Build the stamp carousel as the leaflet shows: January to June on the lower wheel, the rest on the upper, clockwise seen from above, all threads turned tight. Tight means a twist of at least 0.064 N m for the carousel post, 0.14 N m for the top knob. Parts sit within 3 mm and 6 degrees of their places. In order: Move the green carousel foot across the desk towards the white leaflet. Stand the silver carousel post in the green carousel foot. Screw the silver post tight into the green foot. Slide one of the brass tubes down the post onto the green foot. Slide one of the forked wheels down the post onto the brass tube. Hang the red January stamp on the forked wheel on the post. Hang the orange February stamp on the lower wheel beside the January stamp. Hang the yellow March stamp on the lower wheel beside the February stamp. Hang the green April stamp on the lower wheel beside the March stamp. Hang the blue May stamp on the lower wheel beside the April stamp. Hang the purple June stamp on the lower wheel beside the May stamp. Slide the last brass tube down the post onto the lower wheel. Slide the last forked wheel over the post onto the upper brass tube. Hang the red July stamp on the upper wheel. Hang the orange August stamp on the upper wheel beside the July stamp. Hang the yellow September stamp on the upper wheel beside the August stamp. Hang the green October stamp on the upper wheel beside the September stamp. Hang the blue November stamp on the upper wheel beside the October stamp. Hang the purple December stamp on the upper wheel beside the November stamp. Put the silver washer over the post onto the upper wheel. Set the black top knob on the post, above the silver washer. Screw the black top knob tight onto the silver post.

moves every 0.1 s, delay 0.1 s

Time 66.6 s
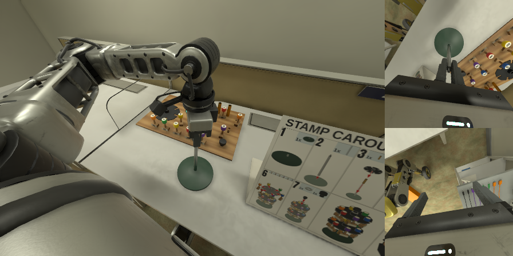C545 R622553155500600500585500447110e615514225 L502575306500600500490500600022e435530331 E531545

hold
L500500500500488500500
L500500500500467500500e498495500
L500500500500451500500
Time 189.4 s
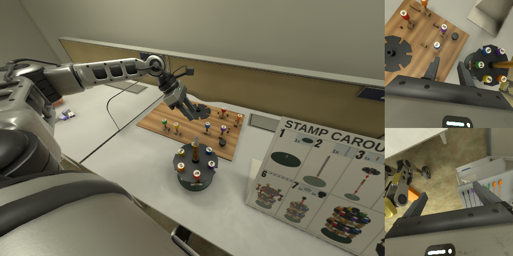C545 R622554155500600500585500447110e615515225 L501584351556582493489499401044e408537318 E531545

L503522548501483500500
L503522548501483500500
L504522548500483500500e523505513
L504522548500483500500
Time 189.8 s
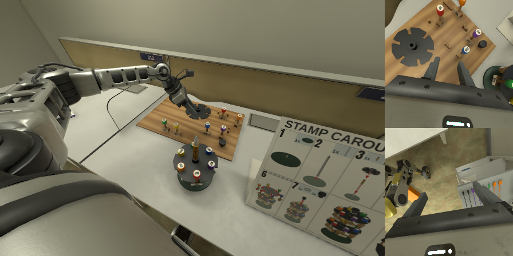C545 R622554155500600500585500447110e615515225 L502594371556583507514499401044e415541323 E531545

L503520548501483500500
L503520543501483501500
L503518536501484501500
L506518526501487500500
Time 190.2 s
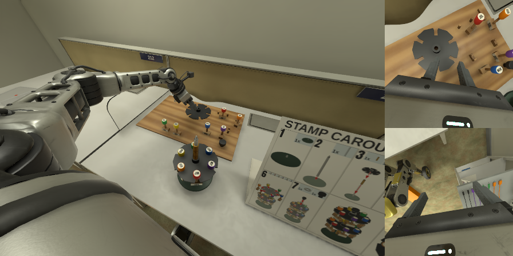C545 R622554155500600500585500447110e615515225 L504603391552583521538499408044e427544328 E531545

L508518517501491500500
L508514510501495500500
L506509505
L503504502
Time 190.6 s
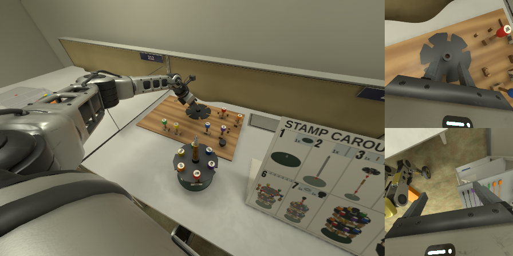C545 R622554155500600500585500447110e615515225 L506610400548583528551500414044e436547330 E531545

L501501500500500500500
hold
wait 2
L501500502
L502501503
